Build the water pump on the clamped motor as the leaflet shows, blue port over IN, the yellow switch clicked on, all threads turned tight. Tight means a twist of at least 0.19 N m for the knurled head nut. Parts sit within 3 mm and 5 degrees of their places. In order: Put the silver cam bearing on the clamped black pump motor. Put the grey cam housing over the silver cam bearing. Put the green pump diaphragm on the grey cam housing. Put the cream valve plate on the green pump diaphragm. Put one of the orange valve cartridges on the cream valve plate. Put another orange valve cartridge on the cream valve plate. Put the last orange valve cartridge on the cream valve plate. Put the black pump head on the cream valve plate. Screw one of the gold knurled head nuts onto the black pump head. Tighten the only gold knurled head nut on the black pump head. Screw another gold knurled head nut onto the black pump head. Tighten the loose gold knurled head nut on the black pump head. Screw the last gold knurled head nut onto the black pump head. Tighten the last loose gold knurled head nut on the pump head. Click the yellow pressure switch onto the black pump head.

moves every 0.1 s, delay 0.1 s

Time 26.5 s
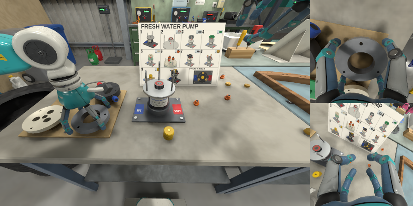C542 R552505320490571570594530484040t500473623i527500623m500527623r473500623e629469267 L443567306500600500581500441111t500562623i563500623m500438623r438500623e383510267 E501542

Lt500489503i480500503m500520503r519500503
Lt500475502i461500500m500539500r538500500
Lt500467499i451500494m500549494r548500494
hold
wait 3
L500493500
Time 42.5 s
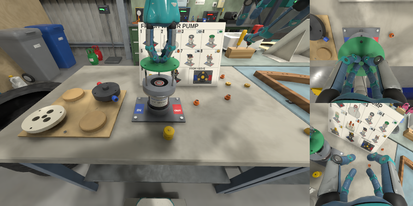C542 R552505320490571570594530484040t500473623i527500623m500527623r473500623e629469267 L501525326500600500572500570008t500510622i510500622m500489622r489500622e434468298 E501542

L501503501499500501500i474503481r527503481
L502506501i474503481r527503481
L501506500i474503481r527503481
L500506499i474503481r527503481
L500506499i474503481r527503480
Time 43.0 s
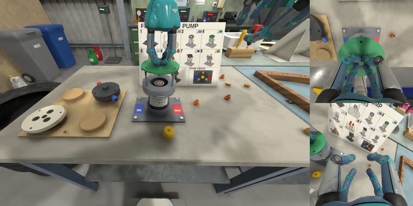C542 R552505320490571570594530484040t500473623i527500623m500527623r473500623e629469267 L502527326499600499572501570008t500510622i510500622m500489622r489500622e436469298 E501542

L500506500i474503481r527503480
Li474503481r527503480
Li474503481r527503480
Li474503481r527503480
Li474503481r527503480
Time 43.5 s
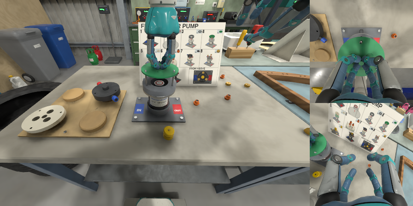C542 R552505320490571570594530484040t500473623i527500623m500527623r473500623e629469267 L502530326499600499572501570008t500510622i510500622m500489622r489500622e436470298 E501542

L500500500i474503481r527503480
L500504500i474503481r527503480
L501510500i474503481r527503480
L501516500i474503481r527503480
L501519500i474503481r527503480
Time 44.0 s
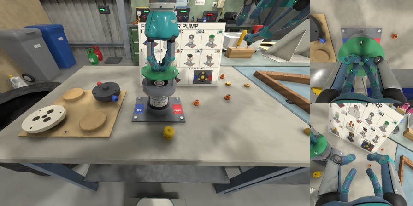C542 R552505320490571570594530484040t500473623i527500623m500527623r473500623e629469267 L502533326499600499572501570008t500510622i510500622m500489622r489500622e436473298 E501542

L501516500i473503481r527503480
L500511500i473503481r527503480
L500508500i473503481r527503480
L501505500i473503481r527503480
Li473504480r527503480
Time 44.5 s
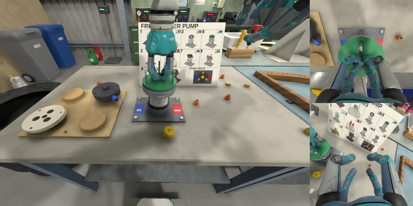C542 R552505320490571570594530484040t500473623i527500623m500527623r473500623e629469267 L501540326499600499572501570008t500510622i510500622m500489622r489500622e437476297 E501542

Li473504481r527503480
Li473504481r527504480
Li473504481r527504480
Lt500490494i485502491m500514492r515502491
Lt500499500i499500500m500501500r501500500
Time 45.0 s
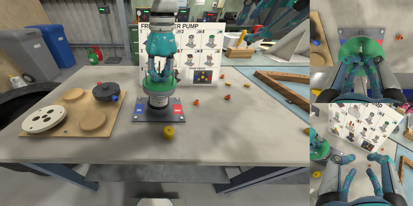C542 R552505320490571570594530484040t500473623i527500623m500527623r473500623e629469267 L502540326499600499572501570008t500510622i510500622m500489622r489500622e437476298 E501542

L501499501t500502500i501500500m500499500r499500500
Lt500503500i502500500m500498500r498500500
Lt500504499i503500499m500497499r497500499
Lt500505501i505500500m500496500r495500500
L500496499t500507501i505500500m500495500r494500500
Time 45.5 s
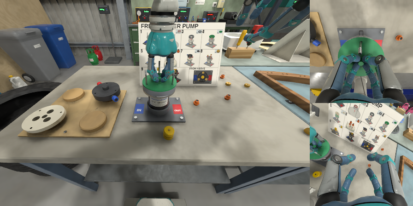C542 R552505320490571570594530484040t500473623i527500623m500527623r473500623e629469267 L502540326499600499572501570014t500513621i513500622m500485623r486500622e437476297 E501542

L500489499t500509502i505500501m500495500r494500500
L500478499t500507502m500498500r495500501
L500468499t500501501r498500501
L495465497503498499500t500508500i510500500m500491500r491500500
L486469495507496498500t500516500i518500500m500483500r484500500
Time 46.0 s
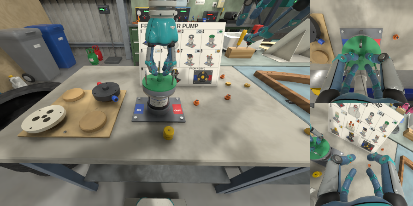C542 R552505320490571570594530484040t500473623i527500623m500527623r473500623e629469267 L502530326500600500571500570027t500521623i519500623m500481623r479500623e434469298 E501542

L477477493509494497500t500523500i525500500m500475500r477500500
L472484491511493495500t500526500i528500500m500472500r473500500
L470489491512492495500t500526500i529500500m500471500r472500500
L469493491513492495500t500527500i529500500m500471500r471500500
L469496491513492494500t500520499i521500499m500479499r478500499
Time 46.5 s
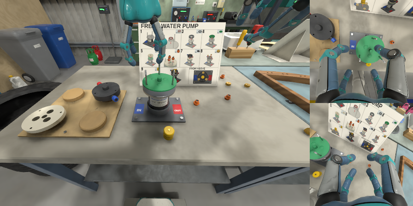C542 R552505320490571570594530484040t500473623i527500623m500527623r473500623e629469267 L490521323505598518563483576089t500552624i550500624m500450624r450500624e417465298 E501542

L468498491512492494500t500512499i512500499m500488499
L468501491512492494500
L469504492512492493500
L469505492511492493500t500499500
L469507492511493493500t500499500
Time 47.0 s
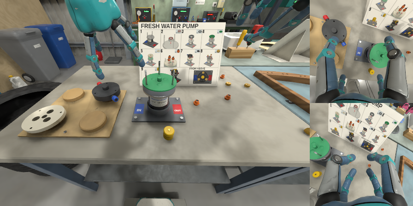C542 R552505320490571570594530484040t500473623i527500623m500527623r473500623e629469267 L471521319513589545545455577126t500573623i572500623m500428623r428500623e390467289 E501542

L469508492511493492500
L470508492509493492500
L470509492506493493500
L471510493503493494500
L471510494499494495500
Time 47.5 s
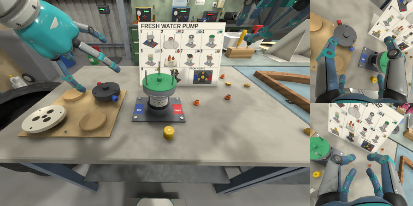C542 R552505320490571570594530484040t500473623i527500623m500527623r473500623e629469267 L454526316517578560527438573126t500572623i572500623m500428623r428500623e372473274 E501542

L471510494494494497500
L471511494491493498500e483491480
L472511494490493498500e486488482
L472511494488493499500
L471511495487493500500
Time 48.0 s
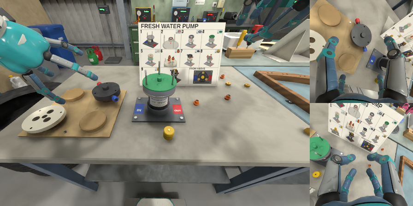C542 R552505320490571570594530484040t500473623i527500623m500527623r473500623e629469267 L438533312515585551514447584126t500572623i572500623m500428623r428500623e363469263 E501542

L471512495486493500500
L472512495486492501500
L472512495486492501500
L471512494486492501500
L471512494486492502500
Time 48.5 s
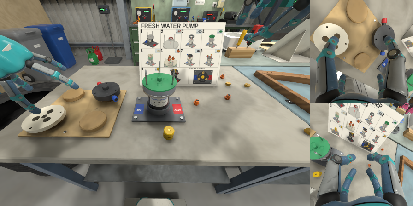C542 R552504320490571570594530484040t500473623i527500623m500527623r473500623e629469267 L422540309508595529501471596126t500572623i572500623m500428623r428500623e359465257 E501542

L472512495486492502500
L473512495487492502500e499499500
L473513495487493503500e500500502
L477515496490494503500e501502503
L486517498494496502500e503508505
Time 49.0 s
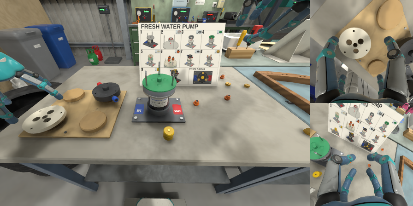C542 R552505320490571570594530484040t500473623i527500623m500527623r473500623e629470267 L406548306502600504487496599126t500572623i572500623m500428623r428500623e359465257 E501542

L493516499497498501500
L498515498
L500510499
L500504500
hold
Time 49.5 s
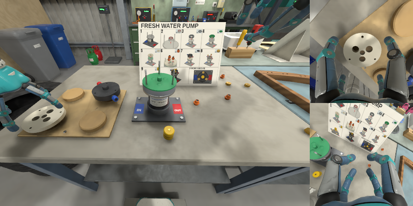C542 R552504320490571570594530484040t500473623i527500623m500527623r473500623e629469267 L403556305500600500484500599126t500572623i572500623m500428623r428500623e360469258 E501542

hold
hold
hold
L500504500
L500510502
L499516502
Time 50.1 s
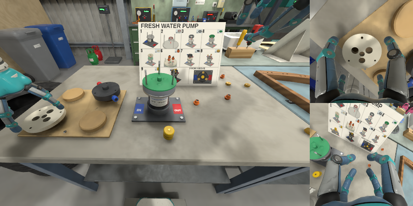C542 R552504320490571570594530484040t500473623i527500623m500527623r473500623e629469267 L403558306500600500484500599126t500572623i572500623m500428623r428500623e360469258 E501542

L499518502500499500500
L500516501
L500512500
L500506499
hold
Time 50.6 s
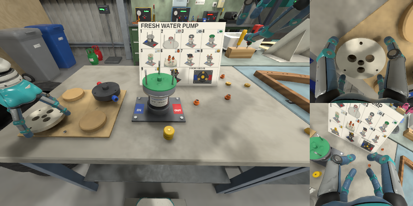C542 R552504320490571570594530484040t500473623i527500623m500527623r473500623e629469267 L403566307500600500483500599126t500572623i572500623m500428623r428500623e362475260 E501542

hold
Lt500496500i495500500m500505500r505500500
Lt500488500i488500500m500513500r513500500
Lt500488500i488500500
Lt500497501i494500502m500506502r506500502
Lt500489502i480500503m500520503r520500503
